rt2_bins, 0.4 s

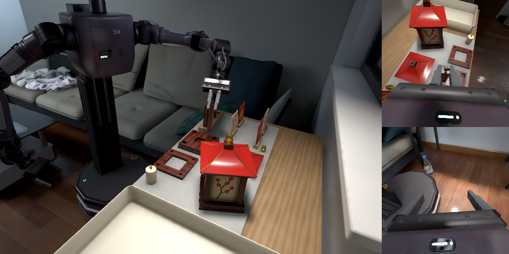R 102 -364 523, 58 58 -57, 71 -71 0, 110. L 649 141 961, 39 -63 -67, -85 -52 0, 17. Base. Camera 1162 -515 1338, -60 63 -50, 70 71 5

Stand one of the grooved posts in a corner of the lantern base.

0 128 128 128 128 128 128 0 146 95 99 128 128 86 255 128 128 128
